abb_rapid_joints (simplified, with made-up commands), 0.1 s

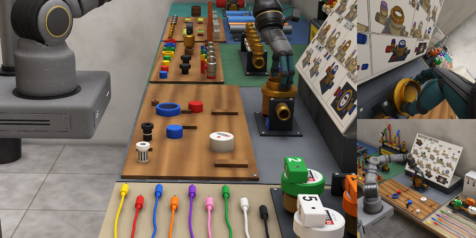R joints -52 70 -77 77 34 65 67, 573 -5 922, 0 1 -100, 20 -98 -1, 48, tips 12 7 104, 20 68 105, 5 68 105. Torso joints 531. Base. Camera 389 -1261 1264, -3 95 -32, 100 3 0
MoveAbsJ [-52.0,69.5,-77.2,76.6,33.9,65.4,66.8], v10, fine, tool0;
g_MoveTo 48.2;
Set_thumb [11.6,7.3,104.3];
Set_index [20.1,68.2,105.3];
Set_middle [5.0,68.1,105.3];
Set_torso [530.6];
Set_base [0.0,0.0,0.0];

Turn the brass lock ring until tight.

MoveAbsJ [-44.8,74.6,-78.0,62.5,33.7,81.9,83.9], v600, fine, tool0;
g_MoveTo 34.6;
Set_thumb [13.6,8.3,104.3];
Set_index [20.1,67.1,105.3];
Set_middle [5.0,67.1,105.3];
Set_base [0.2,0.1,0.0];
